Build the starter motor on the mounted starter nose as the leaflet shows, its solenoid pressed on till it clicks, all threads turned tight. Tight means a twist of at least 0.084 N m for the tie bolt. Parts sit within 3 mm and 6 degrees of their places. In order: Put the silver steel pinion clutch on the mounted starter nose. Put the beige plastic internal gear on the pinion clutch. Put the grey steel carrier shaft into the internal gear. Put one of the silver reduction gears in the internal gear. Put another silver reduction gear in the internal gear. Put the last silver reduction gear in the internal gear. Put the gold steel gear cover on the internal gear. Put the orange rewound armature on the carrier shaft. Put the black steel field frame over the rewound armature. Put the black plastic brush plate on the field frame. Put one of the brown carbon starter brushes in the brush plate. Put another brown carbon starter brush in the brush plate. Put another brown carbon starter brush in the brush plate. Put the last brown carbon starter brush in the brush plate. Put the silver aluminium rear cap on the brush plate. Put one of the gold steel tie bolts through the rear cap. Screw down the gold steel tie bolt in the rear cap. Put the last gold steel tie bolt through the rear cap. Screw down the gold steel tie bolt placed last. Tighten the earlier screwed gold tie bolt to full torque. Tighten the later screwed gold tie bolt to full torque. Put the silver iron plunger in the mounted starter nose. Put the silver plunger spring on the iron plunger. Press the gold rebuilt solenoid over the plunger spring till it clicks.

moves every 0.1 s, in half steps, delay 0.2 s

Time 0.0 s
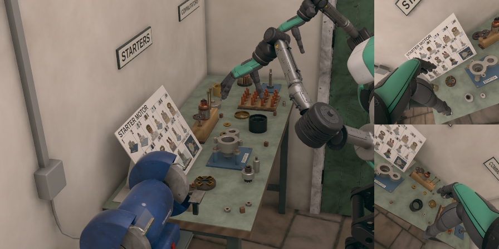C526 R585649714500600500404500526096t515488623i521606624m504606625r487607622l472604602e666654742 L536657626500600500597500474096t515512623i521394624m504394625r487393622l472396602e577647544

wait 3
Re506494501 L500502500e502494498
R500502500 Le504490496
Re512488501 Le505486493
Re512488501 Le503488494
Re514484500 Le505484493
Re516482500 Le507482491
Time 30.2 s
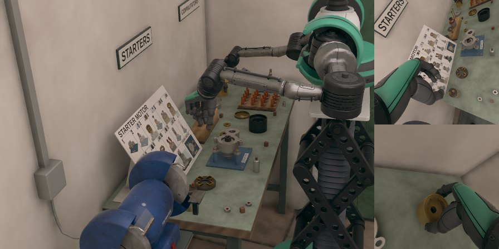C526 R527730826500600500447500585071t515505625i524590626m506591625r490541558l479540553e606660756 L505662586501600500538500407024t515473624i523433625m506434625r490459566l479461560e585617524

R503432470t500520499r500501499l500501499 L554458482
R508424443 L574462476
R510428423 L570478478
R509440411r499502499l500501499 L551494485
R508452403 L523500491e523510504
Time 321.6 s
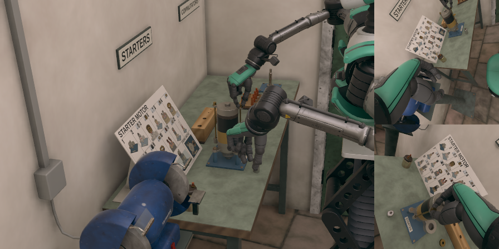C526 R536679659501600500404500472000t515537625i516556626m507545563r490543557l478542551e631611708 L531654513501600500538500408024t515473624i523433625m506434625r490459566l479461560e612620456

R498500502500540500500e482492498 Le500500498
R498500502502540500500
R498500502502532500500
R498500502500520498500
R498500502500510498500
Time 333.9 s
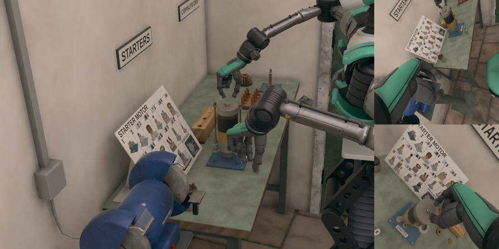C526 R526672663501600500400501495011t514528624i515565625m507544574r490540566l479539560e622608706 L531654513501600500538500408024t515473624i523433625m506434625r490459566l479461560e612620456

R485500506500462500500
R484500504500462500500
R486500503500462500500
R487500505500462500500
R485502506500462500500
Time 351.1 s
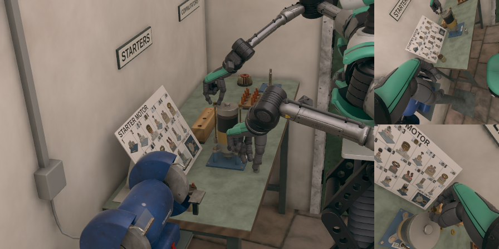C526 R514679666501600501402500518007t515531624i515562625m506543574r490540566l479539559e609603702 L531654513501600500538500408024t515473624i523433625m506434625r490459566l479461560e612620456

R498500502498434500500
R498500502500442500500
R498500502500454500500
R500500500500470500500
R500500500500484500500
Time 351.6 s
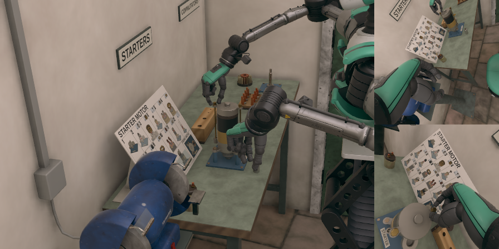C526 R514679666501600501410501457007t515531624i515562625m506543574r490540566l479539559e611607703 L530654513501600500538500408024t515473624i523433625m506434625r490459566l479461560e612620456

hold
hold
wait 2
Ri500499500
R502500500500506500500t500505500i501495500
R502500500500510500500
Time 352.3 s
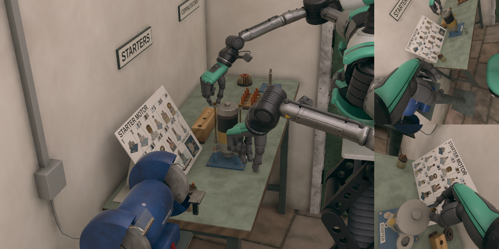C526 R514679666501600500415501448007t515531624i515562625m506543574r490540566l479539559e610608703 L530654513501600500538500408024t515473624i523433625m506434625r490459566l479461560e612620456

R500500500500508502500i500495500
R500500500i500496500
Rt501510497i501490497m500500499r500500499l500500499
R500500500500502498500t502520492i504481491m500500497r500500497l500500497
R500500500500508498500t503528487i505473486l501500497
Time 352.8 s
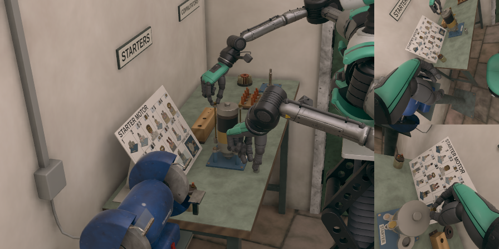C526 R514679666500600501412500452001t515534625i516558626m506544574r490540566l479539559e611608703 L531654513501600500538500408024t515473624i523433625m506434625r490459566l479461560e612620456

R500500500500514500500t503527488i504474487m500500497r500500497
R502500498500524500500t503527488i503474487m501500497r500500497l501501498e500484498
R502498498500534500500m501500497l500500498
R500498500500538500500m500500497r500500497l500500498e502494500
R498500502500540500500t506526488m500500497r500500497l500500498
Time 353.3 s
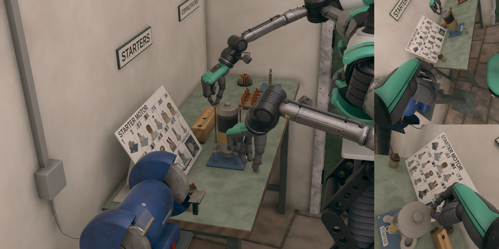C526 R514679666501600500406501465000t514537624i517556625m506544570r490540562l479540556e611605703 L531654513500600500538500408024t515473624i523433625m506434625r490459566l479461560e612620456

R500498502500542500500
R500498502500540500500t509527488m500500497r500501497l500501498
R498498504500532502500
R498498504500522502500
Rt511527488m500501498r500501499l500501499
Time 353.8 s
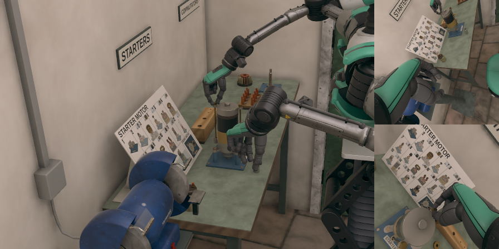C526 R514679666501600500400501500000t510537623i516555625m507544565r490541558l479540553e610605703 L530654512501600500538500408024t515473624i523433625m506434625r490459566l479461560e612620456

hold
hold
R500498504500506498500t512527488i504476488r499501499l500501499
R500498504500510498500
R500498504500518500500
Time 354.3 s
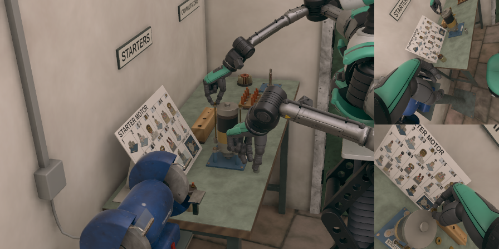C526 R514679666500600500400500507000t510537623i517555625m507545563r490542556l478541551e610605702 L530654512501600500538500408024t515473624i523433625m506434625r490459566l479461560e612620456

R500500502500524500500t513528488r500501500
R500500502500526500500
R500498502500526500500
R500498502500522500500
R500498502500514500500t514528488i503476488
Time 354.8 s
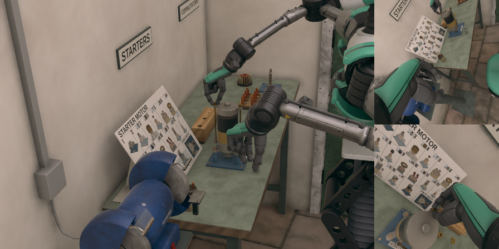C526 R514679666500600500403500525000t511537624i518555625m507545563r490543556l478542551e608605702 L531654512501600500538500408024t515473624i523433625m506434625r490459566l479461560e612620456

R500498502500508500500
Rt516528487
hold
hold
R500500504500506498500t518529487i504477489
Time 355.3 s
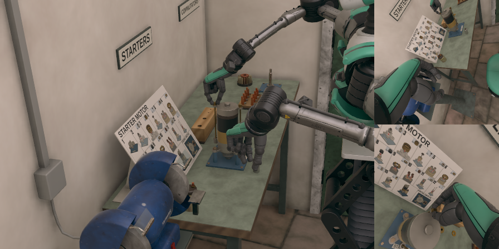C526 R514679666499600500406499534000t510537624i517555625m507545563r490543556l478542551e607605701 L530654512501600500538500408024t515473624i523433625m506434625r490459566l479461560e612620456

R500500504500512498500
R502498502500520500500
R502500502500526500500e479492488
R500500500500530500500
R500500500502530500500
R500500500502524500500
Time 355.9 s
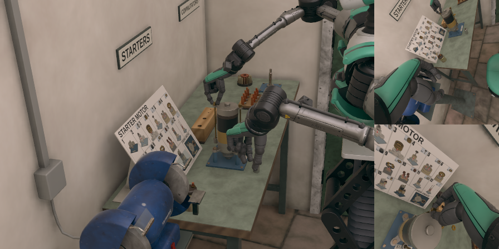C526 R514679667500600500412500548000t514536624i516556625m507545563r490543556l478542551e603604699 L530654513501600500538500408024t515473624i523433625m506434625r490459566l479461560e612620456

R500500498500516498500
R497500494498508500500
Rt508527487i505478490
hold
hold
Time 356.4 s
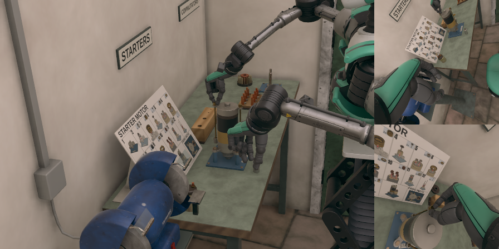C526 R515679668500600501422499562000t519538624i516555625m507545563r490543556l478542551e601604698 L531653513500600500538500408024t515473624i523433625m506434625r490459566l479461560e612620456

hold
Rt506526487
hold
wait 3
R491498491500494500500t504516494i503486494
R491498491500490500500t500503499i500498499
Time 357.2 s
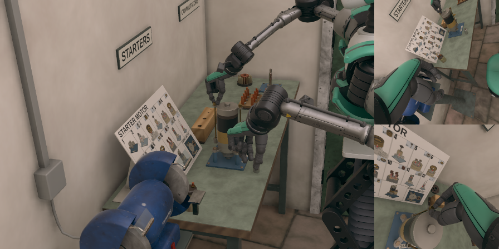C526 R515679668500600501422499562000t519538624i516555625m507545563r490543556l478542551e601604698 L531653513500600500538500408024t515473624i523433625m506434625r490459566l479461560e612620456

R491498491498486500500t500499500i500501500
R491500491498482500500t501499500i500501500
R495500492498474500500t502499500i500501500
R497500494500464500500t503500499i500501499
R500500498500456500500t502499499i499502499
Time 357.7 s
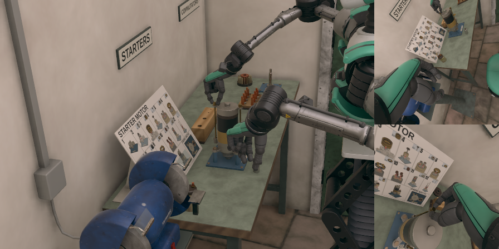C526 R514679667500600501414500551003t517533624i516558626m507545563r490543556l478542551e603604699 L530654513501600500538500408024t515473624i523433625m506434625r490459566l479461560e612620456

R500500502500454500500t501499499e530498513
R500498502498466502500
R500498500500478500500i500501500
R500498498500490500500t499500500m500500502r500499502l500499501
Rt498500501i500501501m500498504r500498504l500499503
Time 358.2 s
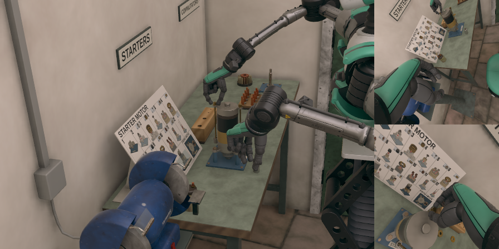C526 R514679667500600501402500520005t519532623i516560625m507545563r490543556l478542551e608605702 L531654513501600500538500408024t515473624i523433625m506434625r490459566l479461560e612620456

Rt497499501i500502501m500499507r500499503l501497504
Rt497499501m500500505r500499506l501498505
Rt498501500i500498500m500500507r500499507l501498506
R500500500500496500500t498505500i500495500
R500500500500494500500t499505500i500495500
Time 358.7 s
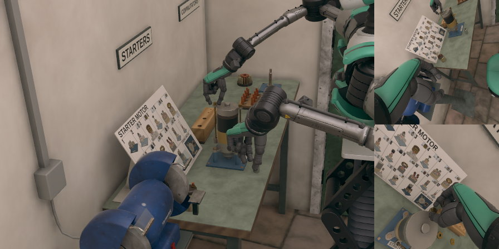C526 R514679667500600501402500519006t516532624i516562626m507544570r490541563l479539557e609605702 L530654513501600500538500408024t515473624i523433625m506434625r490459566l479461560e612620456

Rt500504500i501494500
Rt500501500i500497500
Rt501510497i502489496m500500499r500500499l500501499
Rt502521492i504479491m500500497r500500497l501501498
R500500500500506500500t503529487i505473486l501501497
R500500500500512500500m500500497r500500497
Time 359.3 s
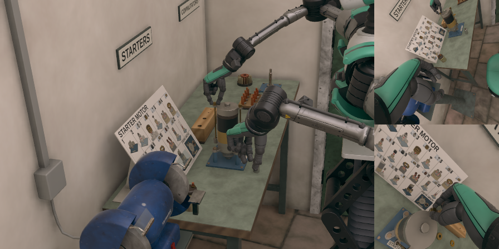C526 R514679667500600501401500517000t515535625i516556626m507543573r490540565l478539559e609605702 L530654513501600500538500408024t515473624i523433625m506434625r490459566l479461560e612620456

R500500498500522500500i504473486m500500497r500500497l500500498
R500500500500530500500m500500497r500500497l500500498
R500500500500536500500m500500497r500500497l500500498
R500500502500536500500e474492487
R500500502500536500500t507528488m500500497r500501497l500501498
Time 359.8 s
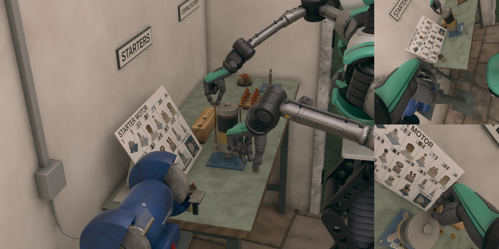C526 R514679666500600500406500534000t513536624i516555625m507543568r490540561l479540555e606605701 L530654513501600500538500408024t515473624i523433625m506434625r490459566l479461560e612620456

R500498502500536500500
R502498502500536500500
R502500504502534500500t510528488i505474487m500501498r500501498l500501498
R502500504502526498500
R502498504500518498500
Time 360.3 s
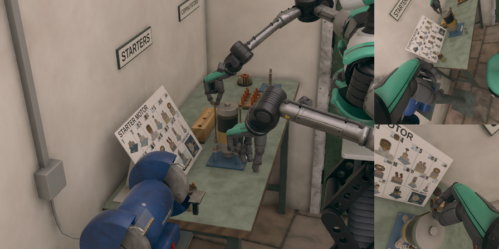C526 R513679666499600500422499563000t510537624i516555625m507543565r490541558l478541553e599604697 L530654512501600500538500408024t515473624i523433625m506434625r490459566l479461560e612620456

Rt513528488m500501498r499501499
R502500504500504500500
hold
Rt514528487r500501500
hold
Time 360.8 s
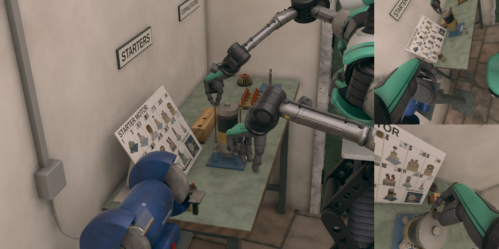C526 R513679666500600500430499572000t510536624i517554625m507545562r490542556l478542551e597604696 L530654513501600500538500408024t515473624i523433625m506434625r490459566l479461560e612620456

R502498502500504500500
R502498502500512500500t515529487i504476488
R502500502500522500500
R504498502500528498500e478494484
R504498502500526498500
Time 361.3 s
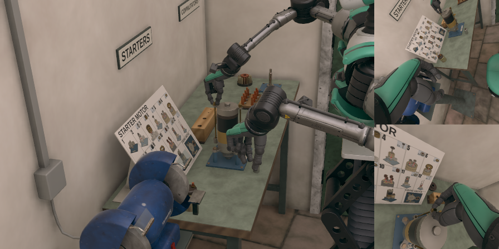C526 R513679666499600501435499576000t510536624i517555625m507545562r490543556l478542551e596604695 L530654513501600500538500408024t515473624i523433625m506434625r490459566l479461560e612620456

R504500502500518500500t517529486
R504498502500510500500
hold
R504500502
Rt518530487i504477489
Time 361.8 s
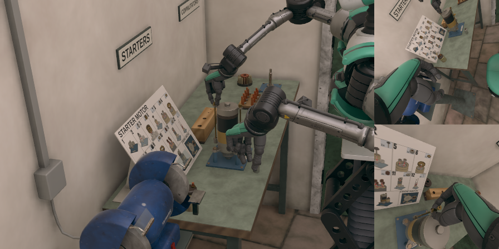C526 R513679666499600501448499585000t510536624i517555625m507545562r490543556l478542551e593604693 L530654513501600500538500408024t515473624i523433625m506434625r490459566l479461560e612620456

Rt514523491i503482492
R504498502500496498500t505508498i501494498
R502500502500490498500t499499500i499500500
R502500502500488500500t499499500i499501500
R502500502500484500500t500498500i499502500
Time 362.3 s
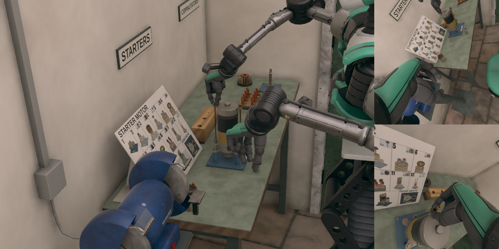C526 R514679667500600501446499584000t511535624i518555625m507545562r490543556l478542551e593604693 L530654513501600500538500408024t515473624i523433625m506434625r490459566l479461560e612620456

R502500500500472500500t500498499i499502499
R502500500500458500500t500496499i499503499
R502500500500438500500e547496527
R500498500498422500500t500498500i500502500
R500498500498426500500t501499501m500500502r500499501l500499501
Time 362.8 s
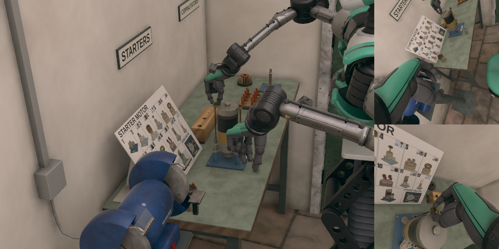C526 R514679667500600501426499568006t510531623i516559625m507545562r490543556l478542551e600604698 L530654513501600500538500408024t515473624i523433625m506434625r490459566l479461560e612621456

R500498500500440500500t502501501r500499502
R500498500500460502500t503501501i499501501m500499507r500498506l501498505
R498498500498478502500t503501500m500499504l500500504
R500500498498490500500t503501500m500497505l501499503
Rm499499504r500500502l500500502
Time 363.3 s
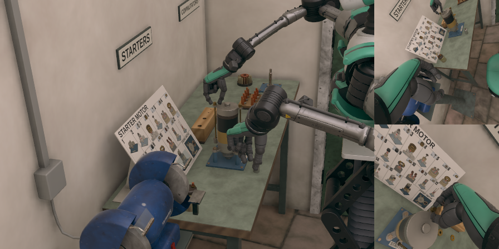C526 R514679667500600501402500521007t512531624i516562626m507544567r490541560l478540554e609605702 L531654513501600500538500408024t515473624i523433625m506434625r490459566l479461560e612621456

Rm499499504r500500502
Rr500500502l500500502
Rm500500502r500500502
Rm500501502r500500502l501500502
hold
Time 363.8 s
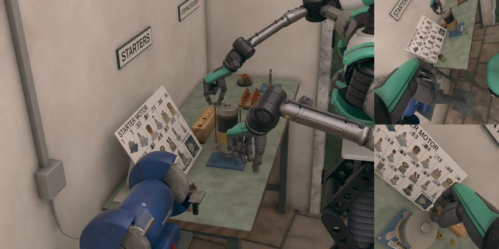C526 R514679667500600500402500518006t514532624i515562626m506543573r490541565l478539558e609605702 L530654513501600500538500408024t515473624i523433625m506434625r490459566l479461560e612621456

hold
R500500500500504500500i501497499m500500501r500499501l500500501
R500500500500508500500t501504501i501493500
Ri501494500
R500500500t500505500i500495500
Rt500502499
R500500500500502500500t501512496i502486495m500500499r500500498l501500499
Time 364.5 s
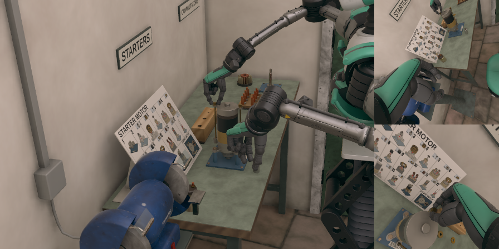C526 R514679667500600500402500522002t515533625i516558626m506543574r490540566l478539560e609605702 L531654513501600500538500408024t515473624i523433625m506434625r490459566l479461560e612621456

R500500500500506500500t502522492i504476490m500500497r500500497l501500497
R500500500500512500500t503529488i506470485e491490495
R502500500500522500500m500500497r500500497
R502500498502530500500t503529487m500500497r500500497l500500498
R500500498502534500500m500500497l500500498
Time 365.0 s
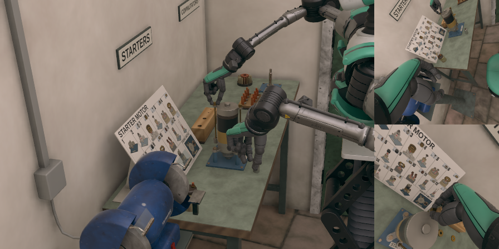C526 R514679667500600500404500528000t515535624i517556626m506543572r490540563l479540557e607604701 L530654513501600500538500408024t515473624i523433625m506434625r490459566l479461560e612620456

R500500500500536500500m500500497r500500497l501501498
R500500502500534500500t506527488m500500497r500500497l501501498
R500500502500534500500
R502500502500534500500t508528488m500500497r500501497l500500498
R502500502500536498500
